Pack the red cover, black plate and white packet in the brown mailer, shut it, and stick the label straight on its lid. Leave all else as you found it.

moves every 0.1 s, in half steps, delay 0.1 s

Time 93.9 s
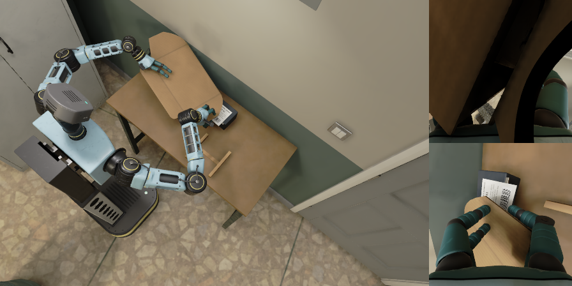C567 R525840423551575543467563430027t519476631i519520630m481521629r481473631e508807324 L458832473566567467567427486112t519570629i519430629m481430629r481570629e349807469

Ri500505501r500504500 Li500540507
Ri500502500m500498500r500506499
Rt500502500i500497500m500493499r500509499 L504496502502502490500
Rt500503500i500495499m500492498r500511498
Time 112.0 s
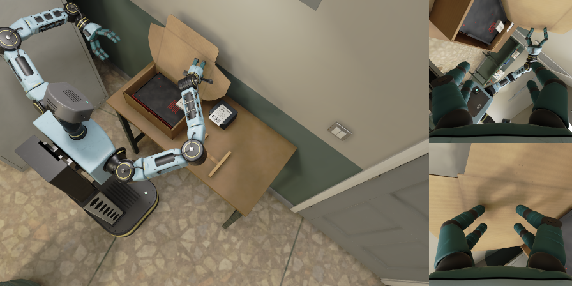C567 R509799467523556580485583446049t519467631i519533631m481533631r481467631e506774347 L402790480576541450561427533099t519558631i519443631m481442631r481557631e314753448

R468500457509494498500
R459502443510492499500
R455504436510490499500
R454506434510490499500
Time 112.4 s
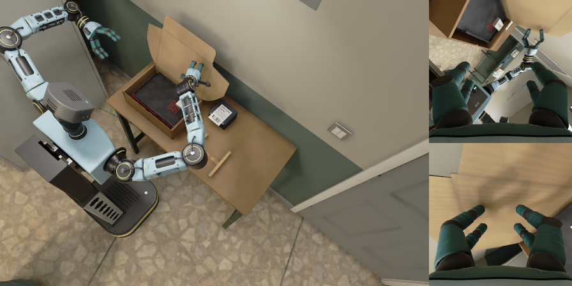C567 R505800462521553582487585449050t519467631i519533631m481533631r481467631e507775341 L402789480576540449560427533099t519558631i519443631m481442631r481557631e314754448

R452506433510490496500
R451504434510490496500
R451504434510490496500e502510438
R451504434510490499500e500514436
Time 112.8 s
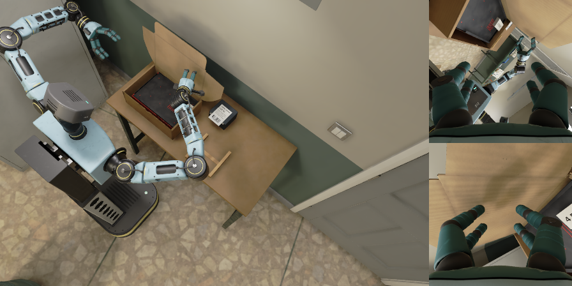C567 R497800451518547586491588454050t519467631i519533631m481533631r481467631e509778330 L402789480576540449560427533099t519558631i519443631m481442631r481557631e314754448

R457504442508490501500
R472504461506494500500
hold
hold
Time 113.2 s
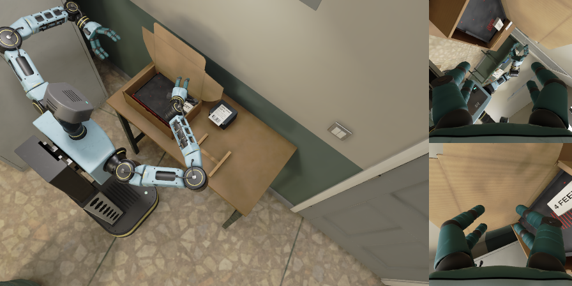C567 R490801441514542590494591458050t519467631i519533631m481533631r481467631e509781320 L402789480576540449560427533099t519558631i519443631m481442631r481557631e314754448

hold
hold
Rt500498501i500502501m500502501r500498501
Rt500485501i500516501m500516501r500485501
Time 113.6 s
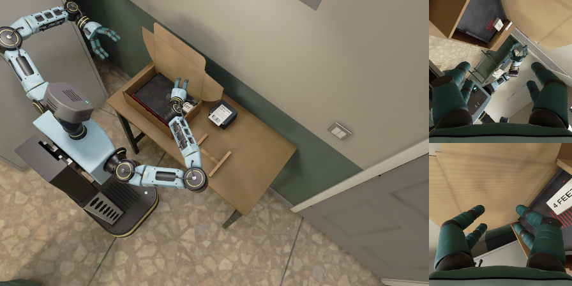C567 R490801441513542590494591458050t519467631i519533631m481533631r481467631e509781320 L402789480576540449560427533099t519558631i519443631m481442631r481557631e314754448

Rt500466498i500537497m500537497r500463496
Rt500451487i500552486m500552486r500450487
Rt500456483i500547481m500547481r500455483
Rt500473485i500531483m500531483r500469483
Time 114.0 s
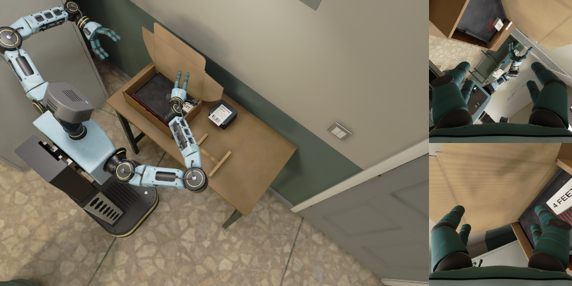C567 R490801441513542590494591458112t519425626i519573627m481573627r481428627e509781320 L402789480576540449560427533099t519558631i519443631m481442631r481557631e314754448

Rt500487490
hold
hold
R479522503474512512500t500510507i500489507m500489507r500510507
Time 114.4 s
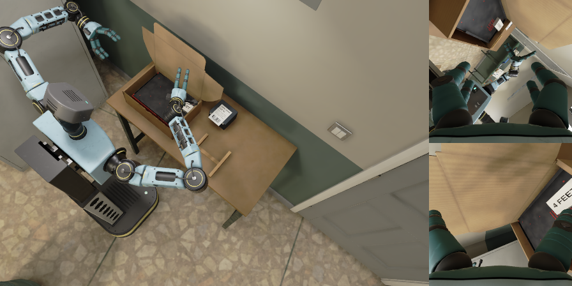C567 R490801441513542590494591458112t519406613i519595613m481595613r481406614e509781320 L402789480576540449560427533099t519558631i519443631m481442631r481557631e314754448

R454548508446524523500t500513509i500486509m500486509r500513508
R434568512424532532500t500512508r500512508
R428574512420534533500t500505502i500496501m500497501r500504502
R428574512418536534500t500499499i500501499e460458649
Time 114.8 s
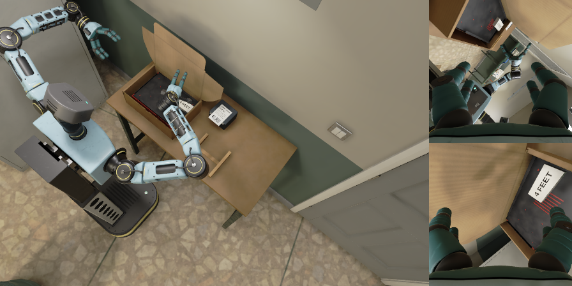C567 R483810442516569571476572435112t519418622i519582621m481582621r481418621e508776332 L403789480576540449560427533099t519558631i519443631m481442631r481557631e314753448

R430572511420536533500t500504502i500493504m500493504r500507504e449474648
R434574512420536533500t500501501i500498501m500498501r500502501e439494646
R438576514425532533500t500505503i500493504m500494504r500505503e435518636
R452582521439526527500t500499500i500501499m500501499r500499499e438536615
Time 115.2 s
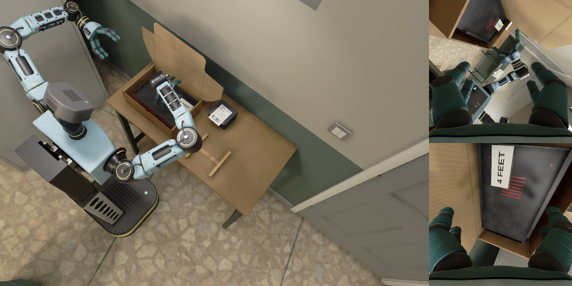C567 R471824444510596527449528419112t519420622i519579623m481579623r481421623e501770358 L402789480576540449560427533099t519558631i519443631m481442631r481557631e314753448

R470588529456520520500e444548594
R492596536475512511500e454554572
R507594539
R512568529i500501500
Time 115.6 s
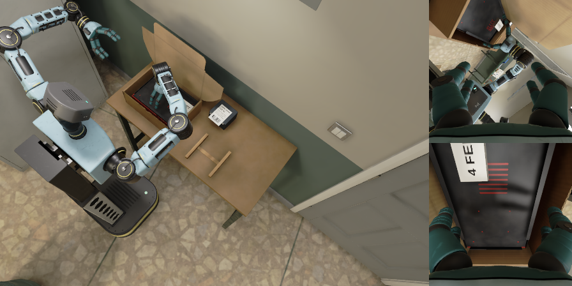C567 R465840449500600499438499421112t519419622i519580622m481580622r481420622e491777375 L402789481576540449560427533099t519558631i519443631m481442631r481557631e314753448

hold
L499498496
R502500499
hold
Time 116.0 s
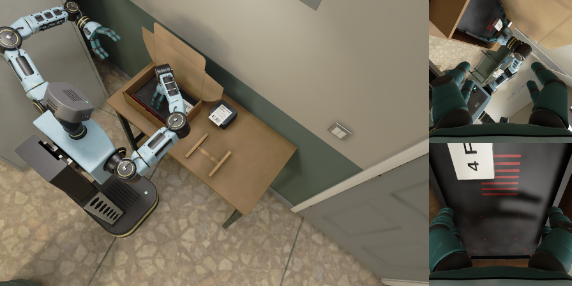C567 R467846452500600499438499422112t519419622i519581622m481580622r481420622e488782379 L402789480576540449560427533099t519558631i519443631m481442631r481557631e314754448

R500500497
R502512499
R503522497
R503532497
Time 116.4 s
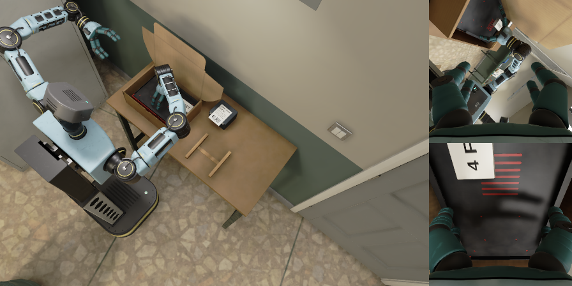C567 R467847452500600500438500422112t519419622i519581622m481580622r481420622e488783379 L402789481576540449560427533099t519558631i519443631m481442631r481557631e314754448

R502532496
R500524497
hold
hold
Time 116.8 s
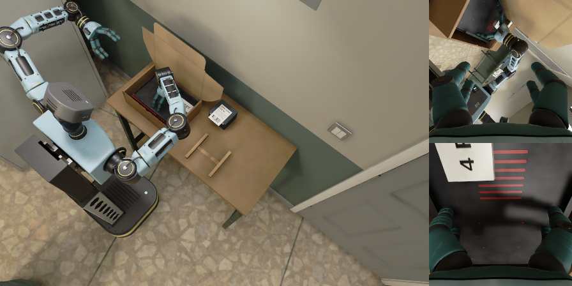C567 R467853452500600500438500422112t519419622i519581622m481580622r481420622e488785379 L402789481576540449560427533099t519558631i519443631m481442631r481557631e314754448

Rt500501500
hold
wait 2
Rt500486491i500514491m500513492r500485491
Rt499483488i500517487m500514491r500482487
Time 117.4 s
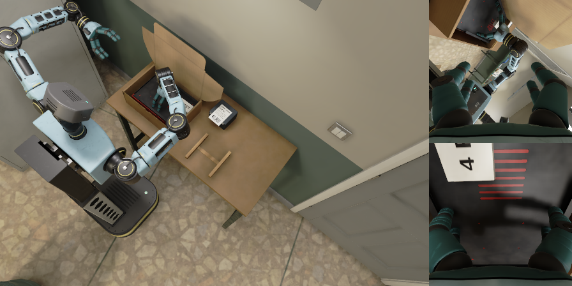C567 R467853452500600500438500422112t519419622i519581622m481581622r481419622e488785379 L402789480576540449560427533099t519558631i519443631m481442631r481557631e314754448

R500500497i500513490r500486489
Rt500487487i500514487m500512490r500486487
Rt500486486i500517485m500515488r500485486
Rt500484484i500519482m500517485r500484484
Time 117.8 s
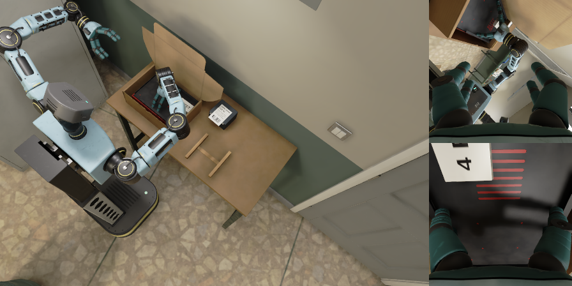C567 R467853452499600499438499422112t519414620i519583622m481583622r481414620e488786379 L402789480576540449560427533099t519558631i519443631m481442631r481557631e314754448

Rt500483483i500521480m500519483r500483483
Rt499482481i500522477m500521480r500482481
Rt499481479i500524474m500522477r500481479
R502502499t499480477i500526471m500524474r500479477
Rt499478475i500527469m500526472r500478475
Rt499477473i500528466m500527469r500477473
R500502497i500530464m500528467r500476472
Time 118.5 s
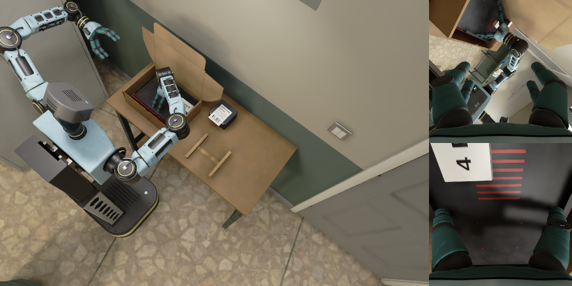C567 R467853452499600499438499422112t519414620i519583622m481583623r481414620e488786380 L402789480576540449560427533099t519558631i519443631m481442631r481557631e314754448

R497498497i500531461m500530464r500475469
R495490497i500532458m500531461r500474467
R490478495i500533457m500532459r500473466
R488460495i500533456m500533456r500472463
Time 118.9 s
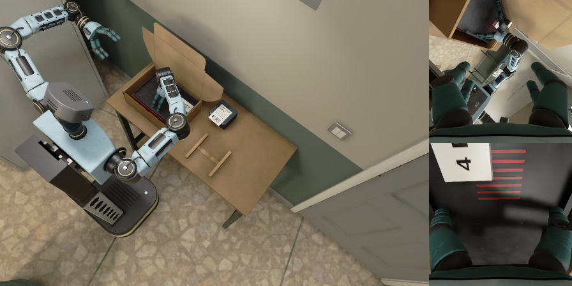C567 R466852452499600499438499422112t519414620i519583622m481583622r481414620e488786380 L402789481576540449560427534099t519558631i519443631m481442631r481557631e314754448

R485440492t499477472i500533455m500533455r500471461
R485426492i500534454m500534454r500470460e494462500
R485422492t499476472i500534453m500534453r500470459e493460498
R489434494i500534452m500534452
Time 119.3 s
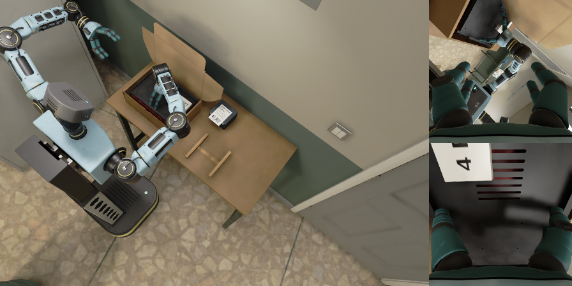C567 R464843452500600500438500422112t519414620i519583622m481583622r481414620e488782379 L402789481576540449560427533099t519558631i519443631m481442631r481557631e314754448

R493458495t499477472i500535450m500535450r500470457
Rr500469456
Rr500469455
Rr500468454
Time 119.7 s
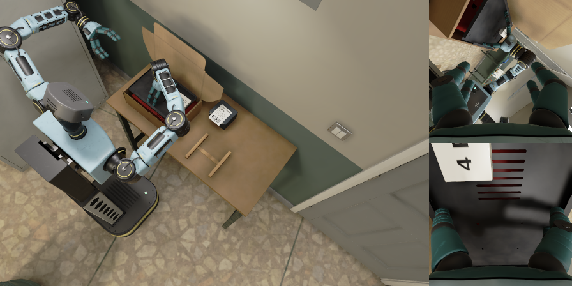C567 R463836451500600500438500422112t519414621i519583621m481583621r481414620e488777378 L402789481576540449560427533099t519558631i519443631m481442631r481557631e314754448

Rt499477473r500468453
R515496481r500468452 Lt500508500i500491500m500492500r500509500
R541496456t499478474
R569494432
R582494421t499478475e559494425 Li500498500
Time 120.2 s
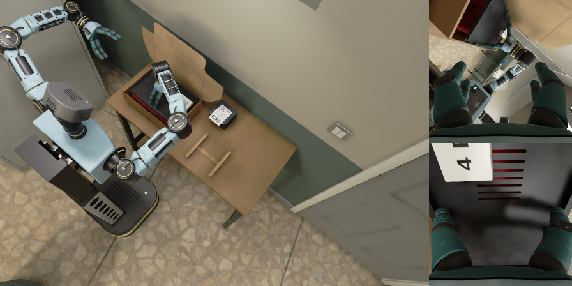C567 R466836448500600500438500421112t519414621i519583621m481584621r481414619e490777376 L402789481576540449560427534112t519565631i519435631m481435631r481565631e314754448

R587492417e555492417 L518512487511504504500
R584494417t499479476e548494418 L545538479529508506500
R582492418 L574562470545514509500
R585494418 L589572462555516511500
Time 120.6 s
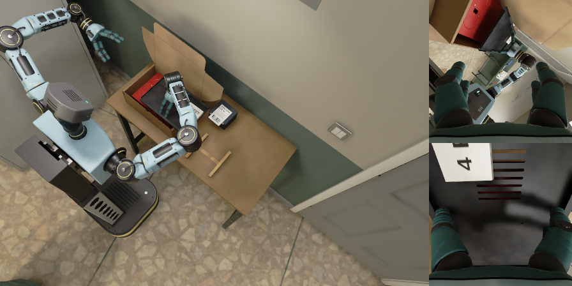C567 R481836434500600501438501421112t519414621i519584621m481584621r481414620e500777362 L406793479574546451563426525112t519566631i519434631m481434631r481567631e316753448

R585494418t499480477 L593576461556518512500e558480515
R585494418 L592576460557518511500e554492522
R584494417t499480478 L592576460557518511500e555502527
R584492419t499481478 L591576461559518510500e563504527
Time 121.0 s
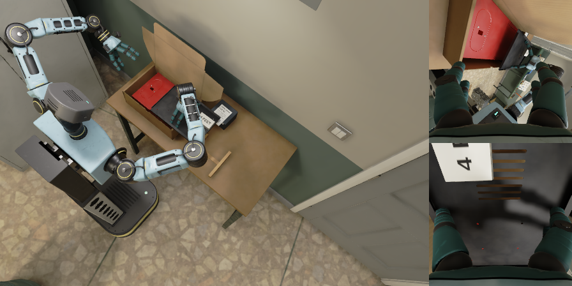C567 R496836420500600501438501421112t519414621i519584621m481584621r481414620e507778346 L423807473565565461569428494112t519566631i519434631m481434631r481567631e325749451

R569494432t499482479 L591576461559518510500e575500522
R541496459t499482480 L593576461558516508500e588496519
R515496481t499483480 L593576461556516510500e600496514
R502496496t499484481 L592580460556518510500e597524527
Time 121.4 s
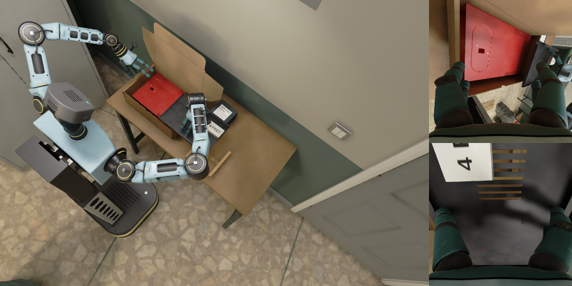C567 R507835410500600501438500421112t519415621i519584621m481584621r481415620e509779334 L438821467556580479571440463112t519566631i519434631m481434631r481567631e337749455

Rt499485482 L591580458556520510500e589568547
Rt499485482 L591580455558520508500e582624567
Rt499484482 L574558470548514503500e564632561
Rt499484482 L546532486e536594538
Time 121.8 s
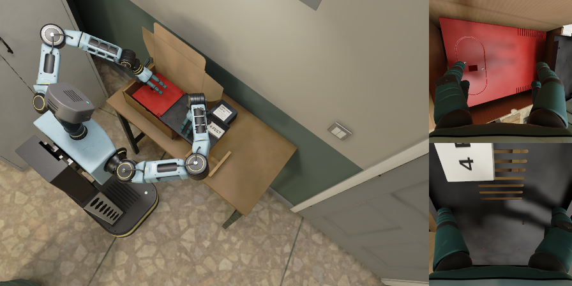C567 R507835410500600500438500422112t519416622i519586620m481586620r481416621e509779333 L454835460548588500569463438112t519566631i519434631m481434631r481567631e353758462

Rt499484482 L517508498513500497500e514548517
Rt499483481 Le502518506
Rt499482481
Rt499480479 L497498500
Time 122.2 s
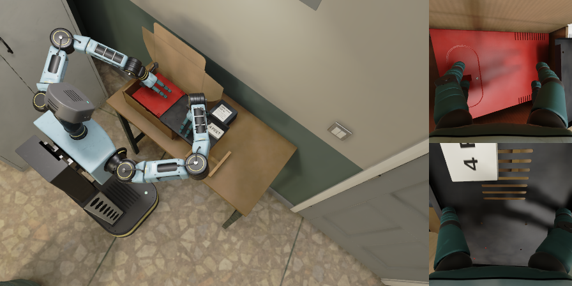C567 R507835410500600500438500422112t519420625i519590617m481590617r481420624e509779333 L458838459549587507568468434112t519566631i519434631m481434631r481567631e358770466

Rt499480479
Rt499480479
Rt499479478
Rt499479478
Rt499479478
Rt499479478
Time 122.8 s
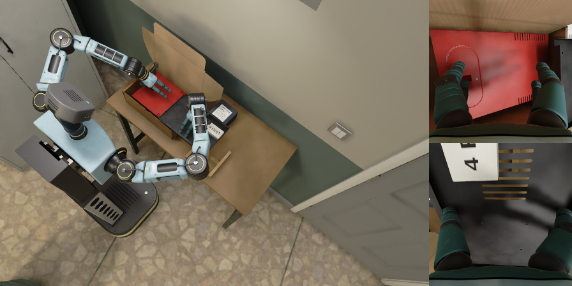C567 R507835410500600500438500422112t519421626i519590616m481590616r481421624e509779333 L458838460549587507568468434112t519566631i519434631m481434631r481567631e358770467

Rt499479478
Rt499479478
Rt499479478
Rt499479478
Rt499479478
Rt499479478
Rt499479478
Rt499479478
Rt499479478
Rt499479478
Rt499479478
Rt499479478
Rt499479478
Rt499479478
Rt499479478
Rt499479478
Rt499479478
Rt499479478
Rt499479478
Rt499479478
Rt499479478
Rt500479478
Rt500479478
Rt499479478
Rt499479478
Rt499479478
Rt500479478
Rt500479478
Rt500479478
Rt499479478
Rt499479478
Rt500479478
Rt500479478
Rt500479478
Rt499479478
Rt499479478
Rt500479478
Rt500479478
Rt500479478
Rt500479478
Rt500479478
Rt499479478
Rt499479478
Rt500479478
Rt500479478 L496502501498500494500
Rt500479478 L495512507490500485500e480506504
Rt500479478 L492522512484500479500e473508505
Rt500479478 L492528509486500481500e484506503
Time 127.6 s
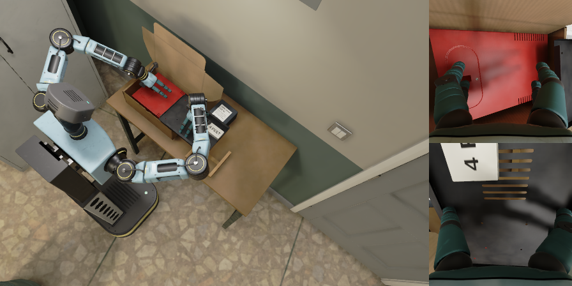C567 R507835410500600500438500422112t519421626i519590616m481590616r481421624e509779333 L458838460551586506567464434112t519566631i519434631m481434631r481567631e356770467

Rt500479478 L494526505
Rt500479478 L496520501496500495500
Rt499479478 L494512500
Rt499479478 L491506502
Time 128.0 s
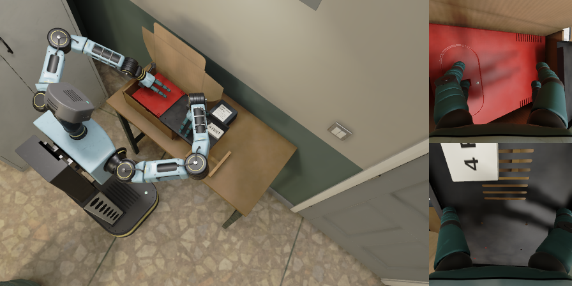C567 R507835410500600500438500422112t519421626i519590616m481590616r481421624e509779333 L458843461558581500563455437112t519566631i519434631m481434631r481567631e354771467

Rt500479478 L487502506
Rt500479478 L482500510e492496499
Rt500479478 L481500511e492488497
Rt500479478 L482500510m500496499e496486495
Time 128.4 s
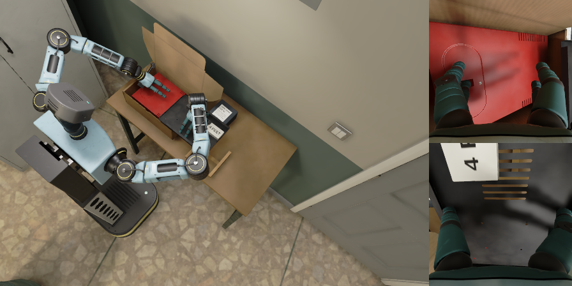C567 R507835410500600500438500422112t519421626i519590616m481590616r481421624e509779333 L456844462558581500563455437112t519566631i519434631m481437632r481567631e353771468

Rt500479478 L487496506e497490497
Rt500479478 L491490502m500493498e500492497
Rt500479478 L493476501m500493497e495490497
Rt499479478 L487454501m500493497e480486496
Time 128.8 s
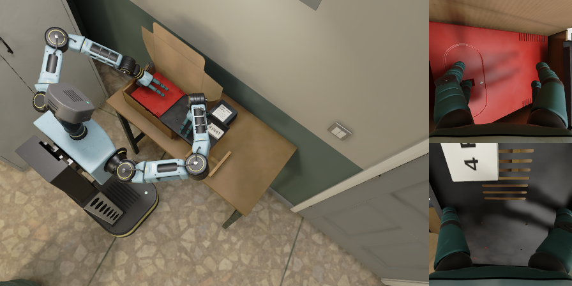C567 R507835410500600500438500422112t519421626i519590616m481590616r481421624e509779333 L455843464558581500563454437112t519566631i519434631m481437632r481567631e351769467

Rt499479478 L477430498e465482493
Rt500479478 L463406500m500499500e447478491
Rt500479478 L459406499m500502501e445482489
Rt500479478 L470434499m500503501
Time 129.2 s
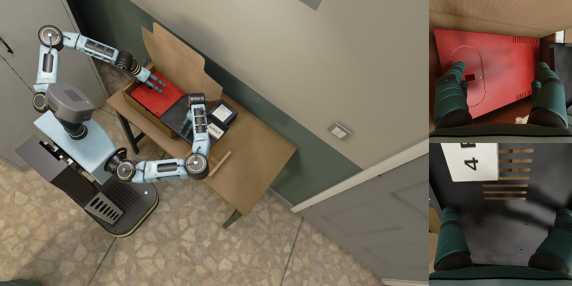C567 R507835410500600500438500422112t519421626i519590616m481590616r481421624e509779333 L451833464558581500563455437112t519566631i519434631m481431630r481567631e346766466

Rt500479478 L485470498
Rt500479478 L494492500
Rt500479478
Rt499479478
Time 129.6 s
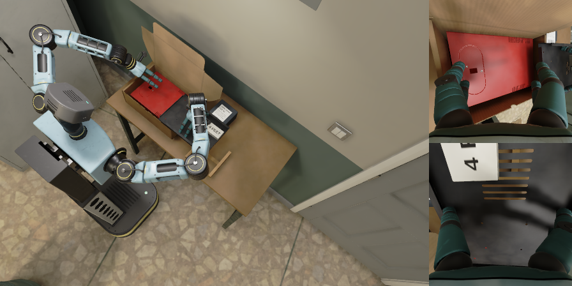C567 R507835410500600500438500422112t519421626i519590616m481590616r481421624e509779333 L448825464558581500563455437112t519566631i519434631m481434631r481567631e341764465

Rt499479478 L497498497
Rt500479478
Rt500479478
Rt500479478 L484486506492496499500t500495500i500505500m500505500r500495500
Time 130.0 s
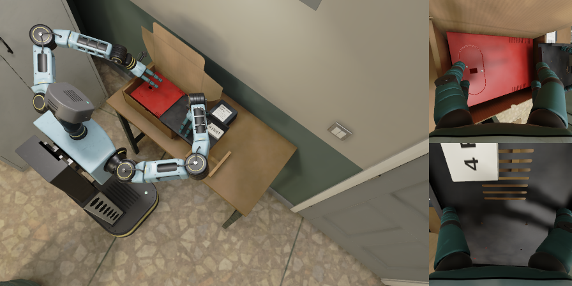C567 R507835410500600500438500422112t519421626i519590616m481590616r481421624e509779333 L448825464558581500563455437112t519566631i519434631m481434631r481567631e340764465

Rt500479478 L455460521472490498500e452502494
Rt500479478 L427434535451484495500t500496500i500505500m500505500e424510489
Rt500479478 L411420541439480494500t500496500i500504500m500504500r500496500
Rt500479478 L406420542435480493500t500498500i500501500m500501500r500498500
